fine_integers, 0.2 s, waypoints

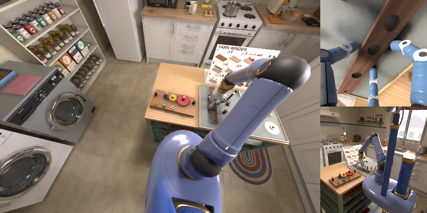R 493 -152 25, 0 0 -100, 0 100 0, 68, tips 0 -41 146, 37 21 147, -37 21 147. Base. Camera 5 163 712, 49 9 -87, 18 -98 0
49263,-15198,2548,-42,-31413,30,6845,0,-4134,14638,3739,2100,14685,-3696,2088,14659,0,0,0

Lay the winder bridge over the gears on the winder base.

49276,-15198,2241,-41,-31414,32,6659,0,-4178,14638,3635,2056,14681,-3605,2054,14654,1,-3,0
